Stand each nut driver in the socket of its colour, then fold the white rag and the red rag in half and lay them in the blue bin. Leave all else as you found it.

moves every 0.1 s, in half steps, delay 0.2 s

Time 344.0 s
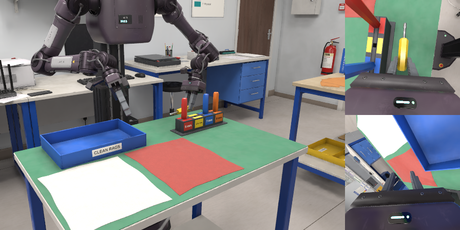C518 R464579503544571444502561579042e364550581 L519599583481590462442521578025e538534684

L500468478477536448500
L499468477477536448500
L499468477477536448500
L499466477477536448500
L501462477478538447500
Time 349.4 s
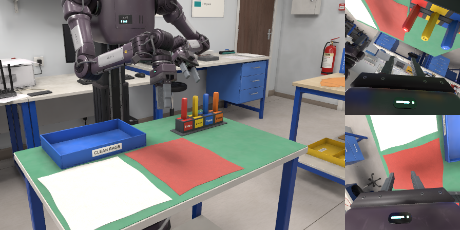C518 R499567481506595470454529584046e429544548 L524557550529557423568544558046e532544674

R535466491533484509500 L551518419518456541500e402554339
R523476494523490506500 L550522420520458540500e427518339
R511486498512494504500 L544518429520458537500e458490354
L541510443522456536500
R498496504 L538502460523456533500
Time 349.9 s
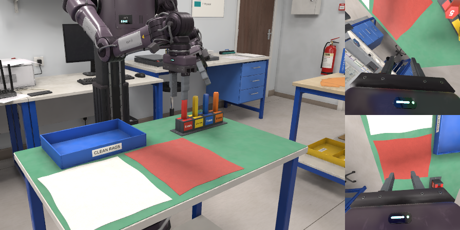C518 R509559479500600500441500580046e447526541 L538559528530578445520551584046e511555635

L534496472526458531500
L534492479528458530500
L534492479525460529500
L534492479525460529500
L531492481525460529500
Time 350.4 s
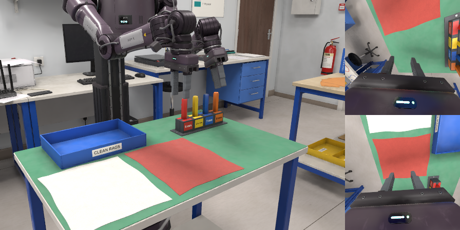C518 R509559479500600500440500580046e447526541 L548560518518596478470527591046e512540608

L521492485520468523500
L516494491515478514500
L508496497508488509500
hold
hold
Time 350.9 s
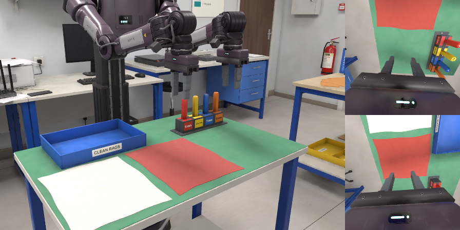C518 R509559478500600500440499580046e446526541 L555558513500600500441500581046e518522594

hold
hold
hold
R497498502
R495496503 L499498506
hold
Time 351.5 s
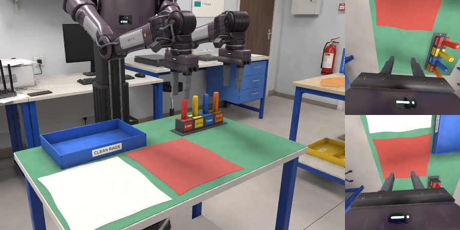C518 R509559479500600500440499580046e446526541 L555559513500600500441500580046e518522594

R498498504
hold
hold
B500499500
B500494500
B500486500
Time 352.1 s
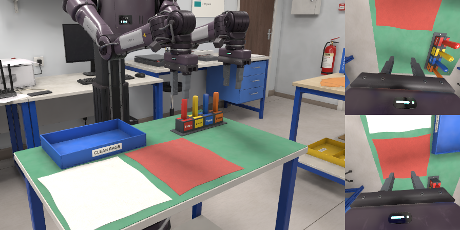C518 R509559479500600500440499580046e446527541 L555558513500600500441500580046e518522594

B499477500
B499468500
B499460500
B499454500
L497498502 B498448500
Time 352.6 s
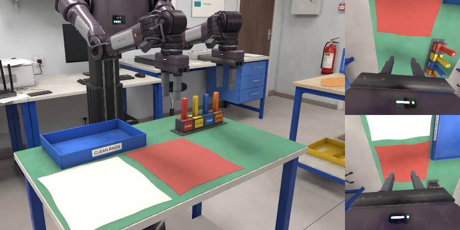C518 R498558471500600500440500580046e435527533 L544558505500600500441500580046e506522586

B498444500
B498441500
B499439500
B499437500
B498437500
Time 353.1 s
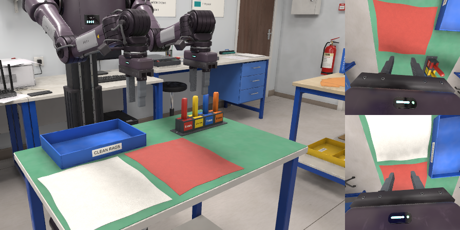C518 R472558452500600500440500580046e410527514 L519558486500600500441500580046e481522568

B498439500
B498442500
B498447500
B499452500
B499458500
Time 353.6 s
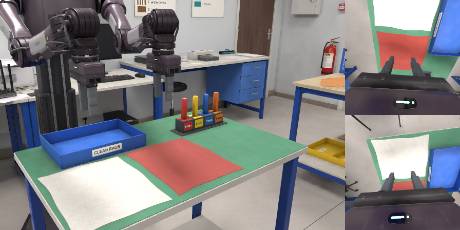C518 R445559432500600501440499580046e383527495 L491558466500600500441500580046e454522548

B499465500
B499473500
B500482500
B500491500
hold
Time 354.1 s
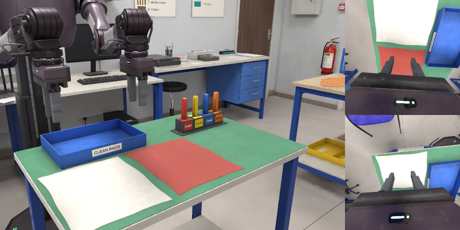C518 R431559421500600501440500580046e369527484 L477558456500600500441500580046e440522538

hold
hold
hold
hold
hold
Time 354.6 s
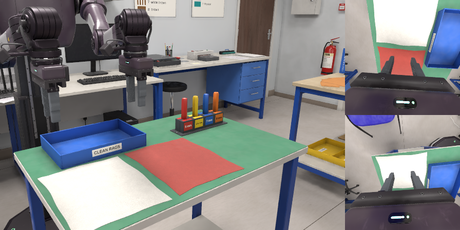C518 R431558422500600500440499580046e368527484 L478558456500600500441500580046e440522537

hold
hold
hold
R498500504 L498502504
R498510504e504504495 L498510504e504502495
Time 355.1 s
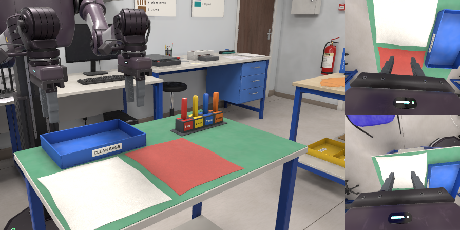C518 R431559422500600500440499580046e368527484 L477558456500600500441500580046e440522537

R497524502e504518495 L498522504e504516495
R498536501e504528495 L499534503e504528495
R499544503e502534496 L499544503e502534496
R499552503e501538497 L498554504e503536498
R498546504e502534496 L498548504e503534498
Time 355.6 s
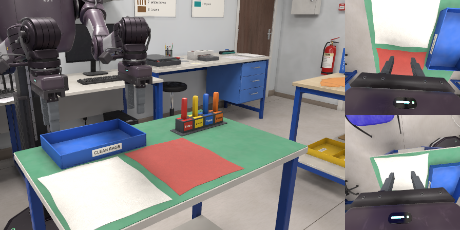C518 R431567422500600501440499580046e368534484 L477566456500600500441500580046e440530537

R498540504e504532495 L498540504e502532496
R499536503e504532495 L498536504e504530495
R498538501e503532493 L498538504e504530495
R497538502e504532495 L499538503e504530495
R497538502e502532496 L499536503e504530495
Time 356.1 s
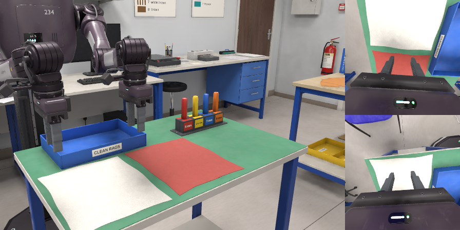C518 R431579422500600500440500580046e368546484 L477579456500600500441500580046e440542537

R499536503e502532496 L499536503e504530495
R498538504e504532495 L498538504e502532496
R498536504e504532495 L498538504e502532496
R499536503e502532496 L498536504e504530495
R498536501e503532493 L499534503e504530495
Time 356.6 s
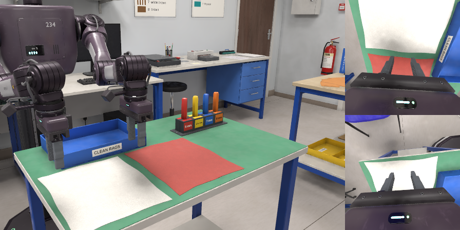C518 R431590422500600501440499580046e368557484 L477590456500600500441500580046e439553537

R497532502e504532495 L499530503e504530495
R497520502e504522495 L497520502e504522495
L497506502
R499498503 L498500504
hold
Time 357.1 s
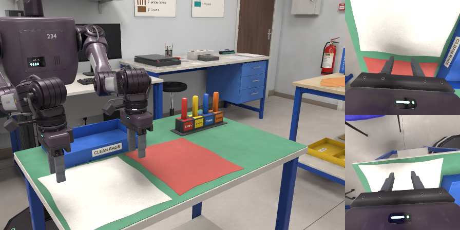C518 R431597421500600500440499580046e368565484 L477597456500600500441500580046e440561537

hold
L499500503
R499502503 L499500503
R501510502 L498510501
R504524502 L498524501500498500500
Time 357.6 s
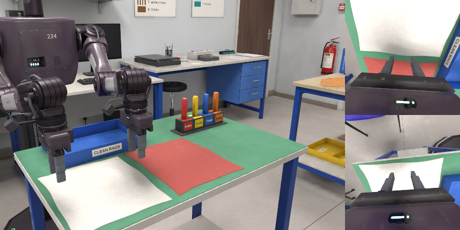C518 R431597421500600500440499580046e368565484 L477597456500600500441500580046e440561537

R507540500500498500500 L499542498
R509552499 L501554497500498500500
R509552499499498498500 L499552498499496498500
R507546500499498498500 L499546498
R503536501 L497534499
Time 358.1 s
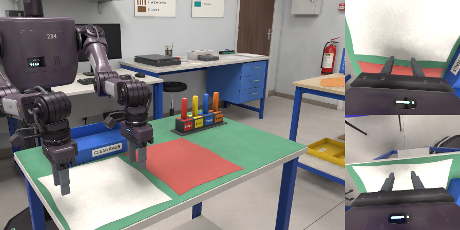C518 R433609421500600500439500579046e368565484 L477609455500600500439500579046e439562538

R499524503 L498522501
R498514504 L498514504
R498508504 L498508504
R498506504 L498504504
R496506505500498500490 L496504505501500502490
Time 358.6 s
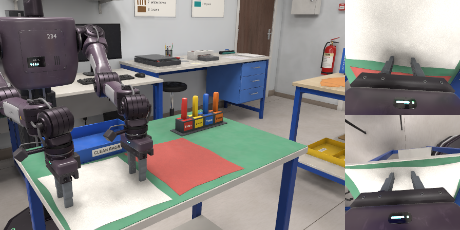C518 R434615421500600500439500579046e368565484 L477615454501600500438501579046e439562538

L497504507501500502490
R496506505501500502490 L496504508500500500490
R495506506
R495506506500500500500 L496504508500500500490
R495506506500500500490 L497504507500500500490
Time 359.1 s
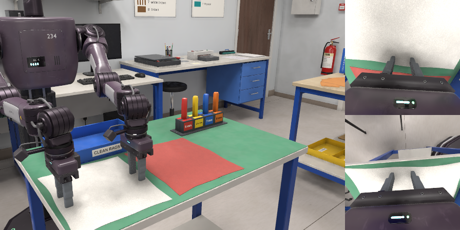C518 R434615421500600500438500579036e368566484 L477615455500600500438500579036e439562538

R495506506500500500490 L497504507501500502490
R496506505500500500490 L496504508501500502490
R496506505500500500490
R496506505500500500491 L497504507500500500490
R496506505500500500492 L496504505500500500490
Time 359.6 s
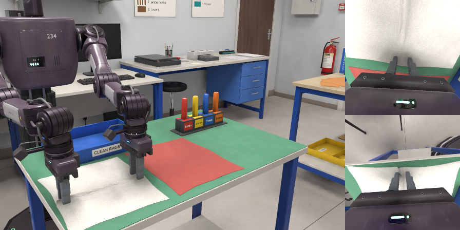C518 R433615422500600499438501579017e367567485 L476615455500600500438500579026e439563538

L498504504500500500491
L498504504500500500492
L498504504500500500495
hold
hold
